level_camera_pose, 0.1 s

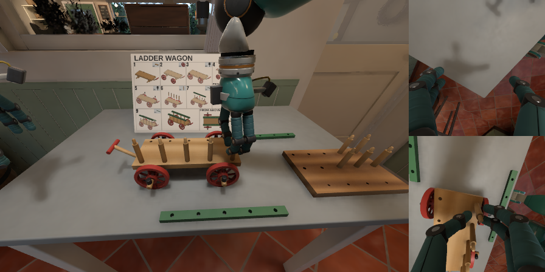R 62 198 243, 5 100 -8, 30 -10 -95, 16, tips 0 -17 146, 12 19 147, -12 13 146. L -396 170 223, 0 100 1, 58 0 -82, 118, tips 0 69 145, 12 -67 147, -12 -67 147. Base. Head -3 36. Camera 1052, 0 58 81, 100 0 0
R516549311505600492530490405016t500500500i500500500m500500500 L401543306500600501558500418118t500500500i500500500m500500500 B500500500 E500500

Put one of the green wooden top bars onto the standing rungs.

R516548311505600492530490405018t500499500i500499500m500503500
